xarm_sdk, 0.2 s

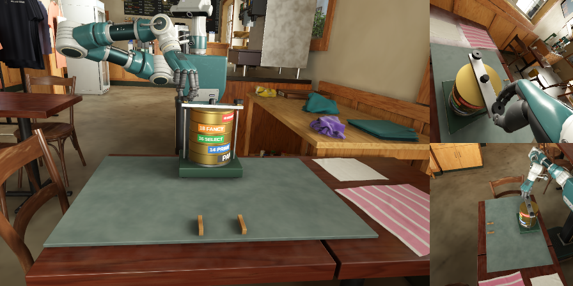R 401 -120 265, -1 -2 -100, 88 48 -2, 24, tips 14 27 124, 24 67 125, 6 66 125, -10 42 56, -22 41 52. Base. Camera 1266 -282 412, -90 28 -33, 28 96 6
arm.set_servo_cartesian([401.4, -120.2, 264.5, -178.8, 0.7, 118.8])
arm.set_gripper_position(215)
arm.move_thumb(14.5, 27.1, 124.3)
arm.move_index(24.1, 66.6, 124.9)
arm.move_middle(6.0, 66.2, 125.0)
arm.move_ring(-10.2, 41.7, 56.3)
arm.move_little(-21.6, 41.0, 51.6)
base.move(0.0, 0.0, 0.0)

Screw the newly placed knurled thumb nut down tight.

arm.set_servo_cartesian([402.0, -121.2, 264.2, -178.8, 0.6, 92.8])
arm.set_gripper_position(82)
arm.move_thumb(15.9, 41.5, 120.9)
arm.move_index(22.8, 60.7, 123.8)
arm.move_middle(5.9, 60.5, 123.1)
arm.move_ring(-10.3, 43.7, 55.3)
arm.move_little(-21.6, 42.0, 50.5)
base.move(0.0, -0.2, 0.0)
